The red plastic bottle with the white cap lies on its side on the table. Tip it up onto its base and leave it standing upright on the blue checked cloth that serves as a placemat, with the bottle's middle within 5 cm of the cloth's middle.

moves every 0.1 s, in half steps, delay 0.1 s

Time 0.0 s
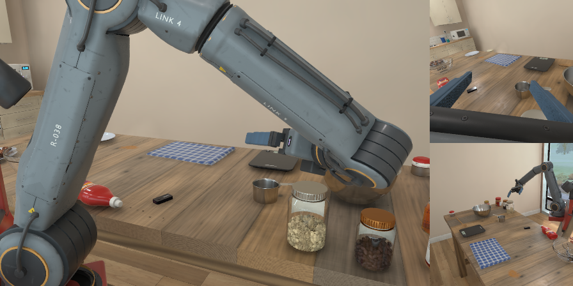C516 R532551427469521593592531524128e464481370

hold
R493502509498498500500
R484506523496496499500
R464514549493490495500
R444524573489484494500
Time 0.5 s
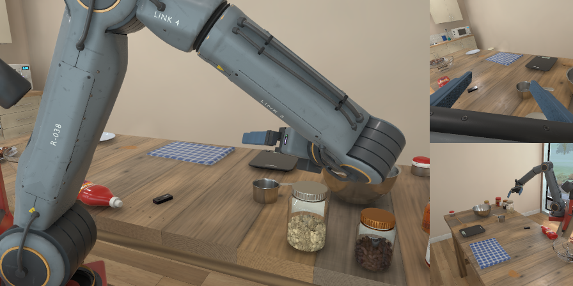C516 R528553433466525591592530526128e462480372

R428528586484482493500
R416530588484480491500
R409532585486480488500
R406532579486480488500
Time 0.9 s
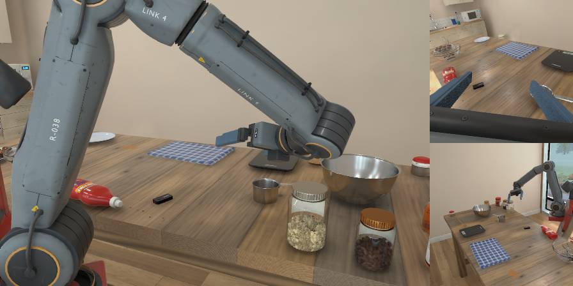C516 R510560452455537581589527537128e454477379

R401530572485478486500
R398532566485478486500
R391532562487478484500
R390532554489478484500
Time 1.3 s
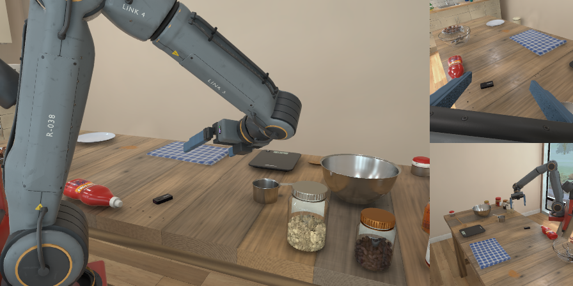C516 R488567467447550569585523548128e443475381

R386532544489478484500
R385532538491478483500
R380532531491478483500
R378532523493478481500
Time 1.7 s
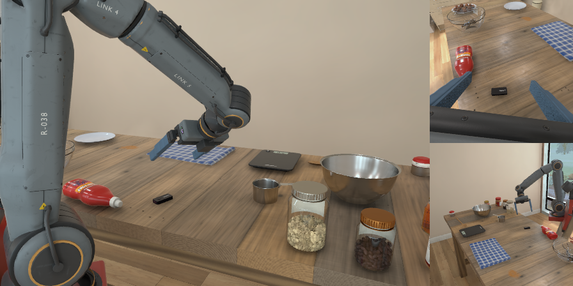C516 R462574476444561556578516560128e433474379

R377532515495478481500
R377532507495476481500
R380532499497476480500
R379532493497478480500
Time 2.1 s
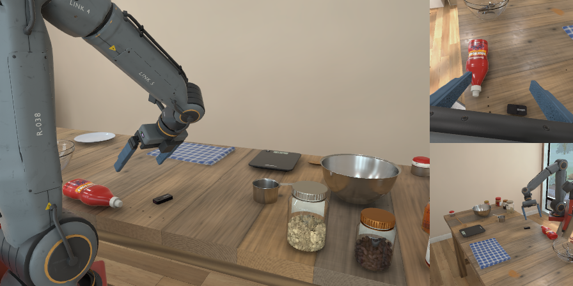C516 R435581477446572543568508573128e425473372

R394528488499480482500
R416522484500482486500
R436516485500486490500
R460510491501492494500
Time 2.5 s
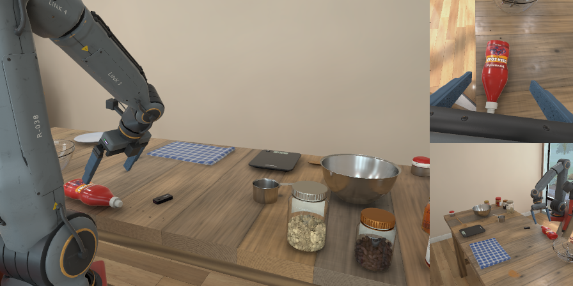C516 R416586475450578536559501581128e423474364

R481504493
R493502497500498500500
R498500500
hold
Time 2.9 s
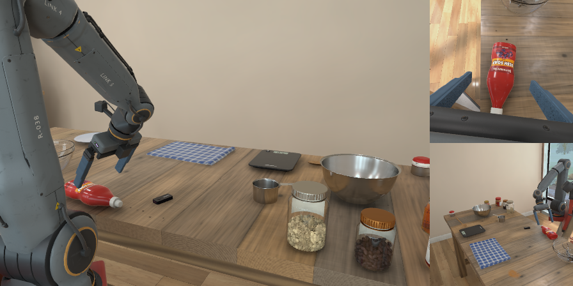C516 R414587474450579535557500582128e423474363

hold
R495514505
R486534513500500502480
R473556521
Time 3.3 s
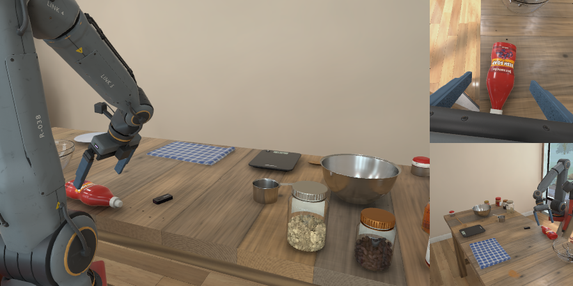C516 R412590475449579535557500582128e424474367

R462574529
R466570524
R476550516502502500500
R488526510
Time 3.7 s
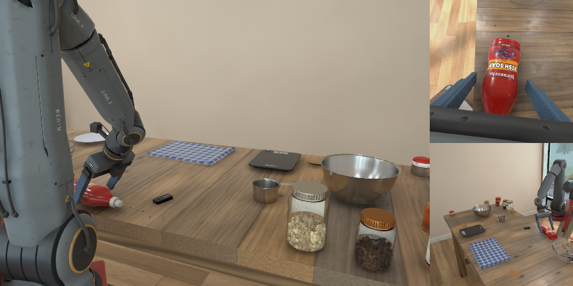C516 R405604480449579535557500582108e428474381

R495510505
hold
hold
R500498500500500500460
R500500500500500500460
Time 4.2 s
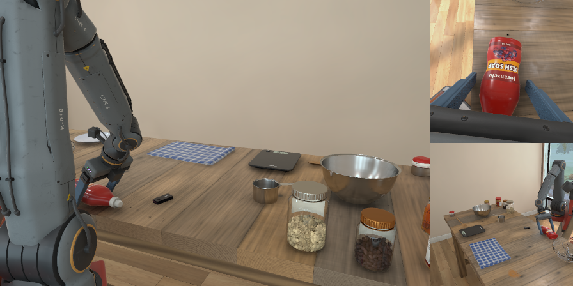C516 R405606481450579536558500582108e428474382

R500500500500500500460
R500500500500500500460
R500498500500500500460
R500500500500500500490
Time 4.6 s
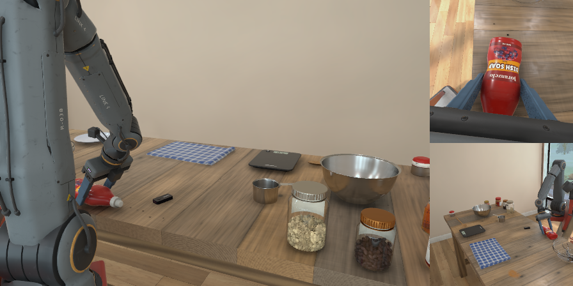C516 R404606481450579536558500582077e428474382

R500500500500500500490
R502488502500498500490
R503472504500498498500
R514450520505492491500
R530428544509484484500
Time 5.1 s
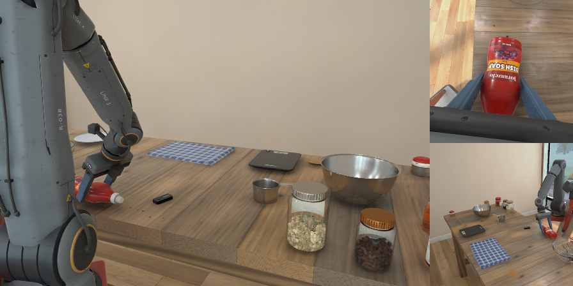C516 R406600482451580535555497583077e427474379

R544424567514476475500
R553432582517470469500
R559444593519468466500
R564452599518466464500
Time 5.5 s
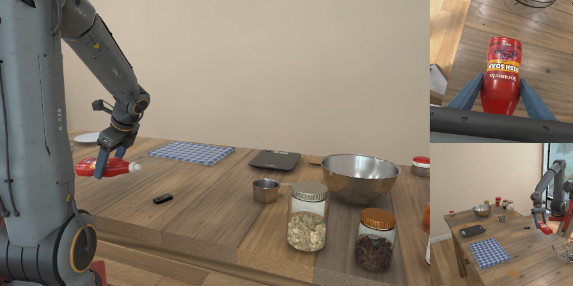C516 R416586499462586534533478592077e428474383

R564460600518466464500
R567466604520468464500
R567470604520468464500
R565472604518468462500
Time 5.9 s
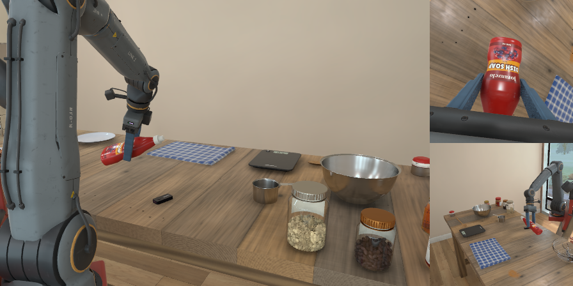C516 R431579521477590538501461592077e430476397

R563474605518468462500
R566476608520468462500
R566478608518468462500
R564478609517468460500
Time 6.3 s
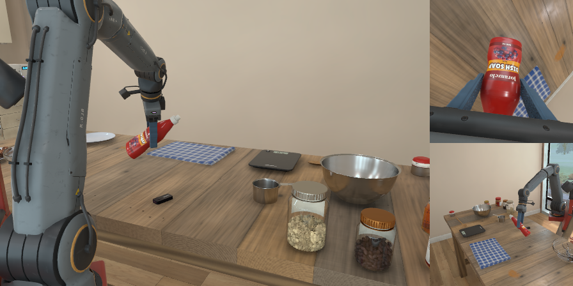C516 R444575544493589545467455583077e433481412

R560480611517468458500
R558482610517468458500
R558486612517468458500
R559486616519468456500
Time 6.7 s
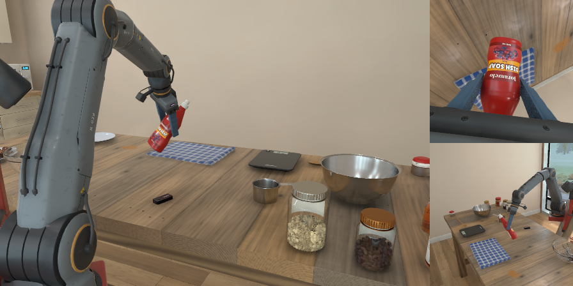C516 R457572568508583555435462566077e435488427

R555492616518468454500
R553498617518466450500
R547510609516468451500
R539522597514472455500
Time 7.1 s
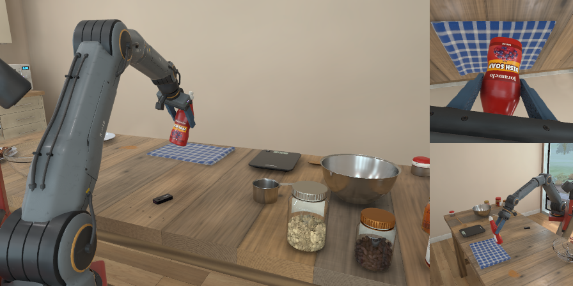C516 R468573593520571567412484545077e438500443

R528532576512478463500
R517540550508486476500
R508534525506492487500
R504526510503496495500
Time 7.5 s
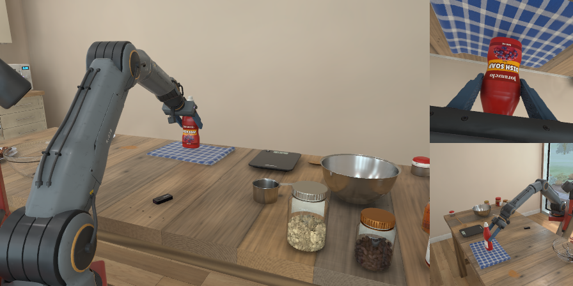C516 R473581605526563574406499533077e439508452

R500512502502498498500
hold
hold
R500496498
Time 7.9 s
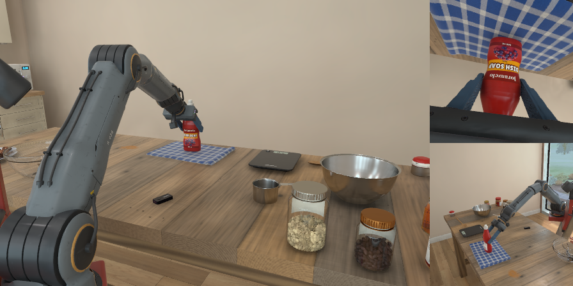C516 R473583605525562574405500532077e439509452

hold
hold
hold
R502496498
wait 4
R500500500
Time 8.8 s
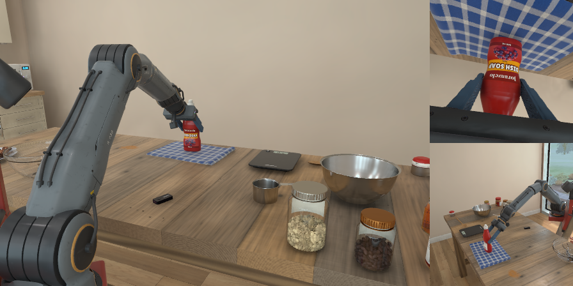C516 R473583605525562574405500532077e439509452

R500506500
R500508500
R500508498
R500506498
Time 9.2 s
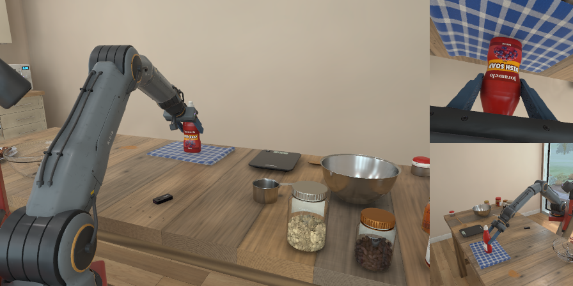C516 R473585605525562574405500532077e439510453

R500510498
R500498500
hold
R500498500
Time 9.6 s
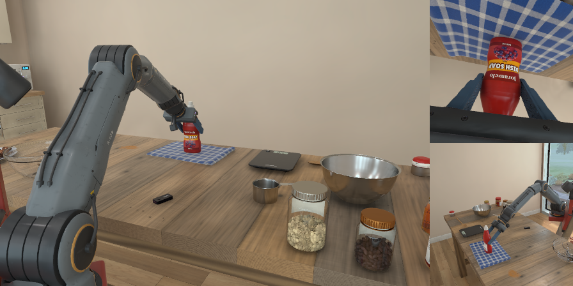C516 R473585605525562574405500532077e439510453

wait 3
R500500498500500500527
hold
hold
R500500500
hold
hold
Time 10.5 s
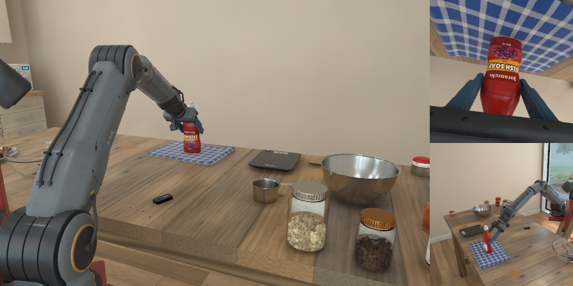C516 R473585605525562574405500532100e439510452

hold
hold
R497490492500500500524
R492472477
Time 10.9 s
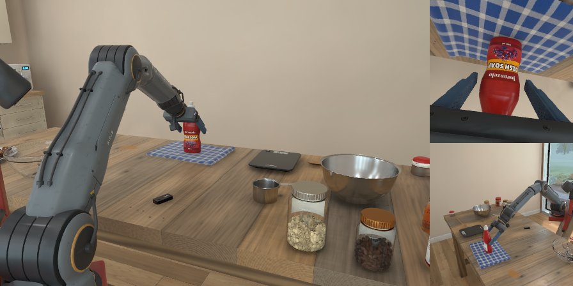C516 R473585605525562574405500532114e439509452

R487448458
R480430441
R476418431
R475416429
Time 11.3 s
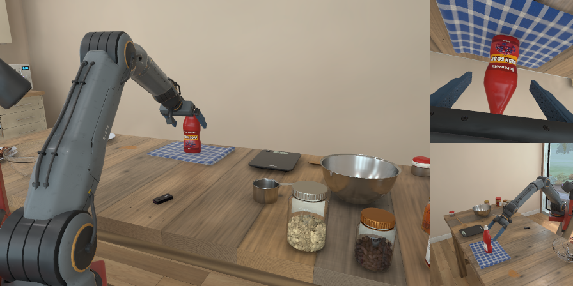C516 R469572595525562575405500532128e436497439

R478424435
R480436445
R486460466
R493484485
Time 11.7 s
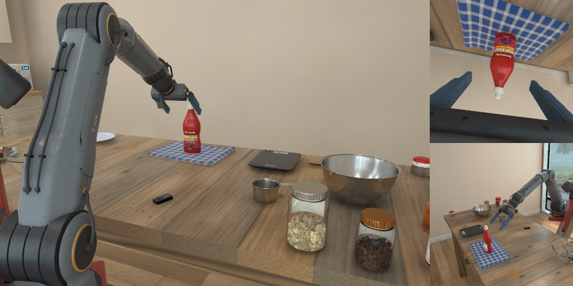C516 R465557582525562575405500532128e434488427

R499496496
hold
hold
hold
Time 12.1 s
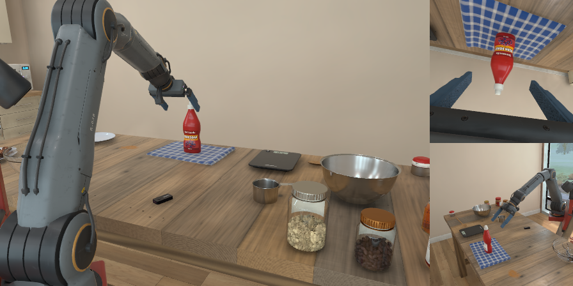C516 R465556581525562574405500532128e433487426

hold
R500502500
hold
hold
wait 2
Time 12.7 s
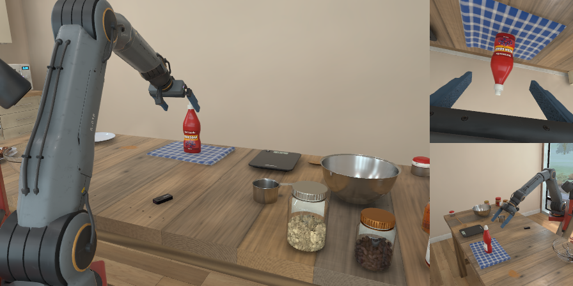C516 R465557581525562574405500532128e434487426

hold
hold
hold
hold
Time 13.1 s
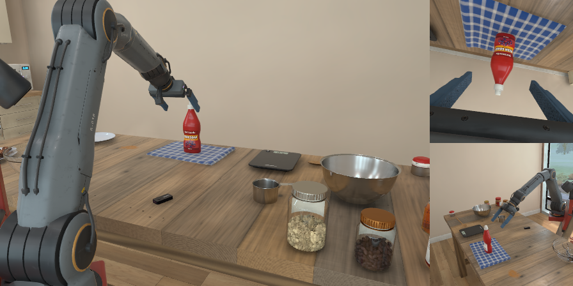C516 R465557581525562574405500532128e434487426

hold
hold
hold
hold
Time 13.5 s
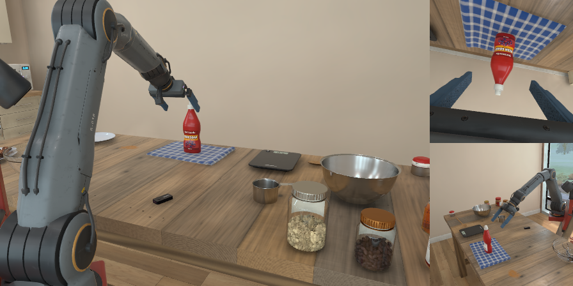C516 R465557581525562574405500532128e433487426

done
